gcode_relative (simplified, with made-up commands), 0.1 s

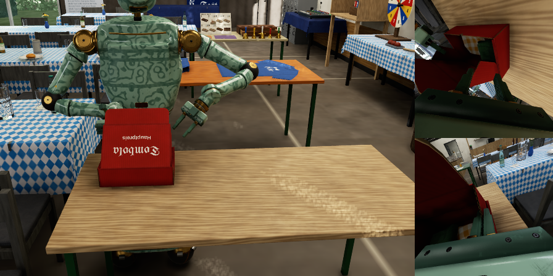R 397 -136 925, 96 -5 -28, -7 -100 -5, 2. L 378 176 953, 38 -67 -64, 48 73 -48, 46. Base. Camera 1895 153 1582, -91 8 -40, 9 100 0

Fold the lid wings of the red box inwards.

T1 G91 G1 X0.0 Y0.0 Z0.0 A0.0 B0.0 C0.0 S0.5
T2 G91 G1 X1.6 Y0.9 Z5.4 A-3.5 B5.2 C0.2 S46.3
